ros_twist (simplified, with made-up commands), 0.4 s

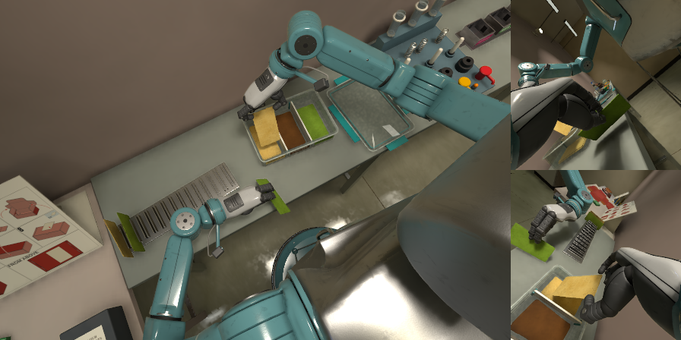R 478 65 153, 0 -4 -100, 3 100 -4, 33, tips 16 14 109, 15 80 109, 6 45 66. L 301 134 55, 6 -64 -77, -6 77 -64, 0, tips 15 -39 124, 21 -54 125, 4 -52 125. Base. Camera 134 204 786, 32 -9 -94, -40 -91 -5

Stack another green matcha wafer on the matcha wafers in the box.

right_twist: {linear: {x: -0.061, y: 0.005, z: -0.091}, angular: {x: 0.04, y: 0.01, z: 0.04}}
right_gripper: {position: 0.017}
right_thumb: {thumb_x: 0.000, thumb_y: 0.000, thumb_z: 0.000}
right_index: {index_x: 0.000, index_y: 0.000, index_z: 0.000}
right_middle: {middle_x: 0.000, middle_y: 0.000, middle_z: 0.000}
left_twist: {linear: {x: -0.001, y: -0.003, z: -0.015}, angular: {x: 0.01, y: -0.06, z: -0.15}}
left_gripper: {position: 0.000}
left_thumb: {thumb_x: 0.000, thumb_y: 0.000, thumb_z: 0.000}
left_index: {index_x: 0.000, index_y: 0.000, index_z: 0.000}
left_middle: {middle_x: 0.000, middle_y: 0.000, middle_z: 0.000}
cmd_vel: {linear: {x: 0.000, y: 0.000}, angular: {z: 0.000}}
